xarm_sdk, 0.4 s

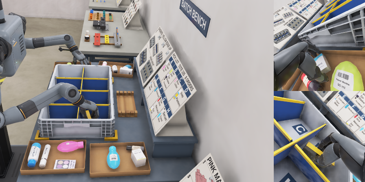R 503 -204 64, -1 0 -100, 96 27 -1, 13, tips 17 31 123, 25 60 125, 6 60 124, -14 60 121. L 409 419 37, 10 -9 -99, -75 64 -13, 79, tips 16 1 123, 28 -95 125, 6 -95 125, -17 -95 121. Base. Camera 560 -1372 972, 14 84 -52, 99 -10 9
right.set_servo_cartesian([503.1, -204.2, 64.3, -179.4, -0.2, 105.6])
right.set_gripper_position(112)
right.move_thumb(16.5, 31.0, 123.3)
right.move_index(24.7, 60.0, 125.1)
right.move_middle(5.6, 60.3, 124.3)
right.move_ring(-13.7, 59.9, 121.0)
left.set_servo_cartesian([408.9, 419.4, 36.9, -172.4, -0.4, -130.6])
left.set_gripper_position(701)
left.move_thumb(16.3, 0.9, 123.3)
left.move_index(27.9, -94.7, 124.9)
left.move_middle(5.6, -94.8, 124.7)
left.move_ring(-16.9, -95.0, 121.4)
base.move(0.0, 0.0, 0.0)

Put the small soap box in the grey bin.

right.set_servo_cartesian([502.8, -204.4, 63.9, -179.5, -0.2, 105.5])
right.set_gripper_position(2)
right.move_thumb(18.5, 48.0, 117.3)
right.move_index(23.7, 48.8, 121.2)
right.move_middle(5.6, 55.7, 122.5)
right.move_ring(-13.7, 58.2, 120.3)
left.set_servo_cartesian([408.3, 419.4, 26.5, -172.4, -0.3, -130.6])
left.set_gripper_position(698)
left.move_thumb(16.5, 0.2, 123.3)
left.move_index(28.0, -94.9, 124.9)
left.move_middle(5.6, -94.7, 124.6)
left.move_ring(-17.0, -95.2, 121.3)
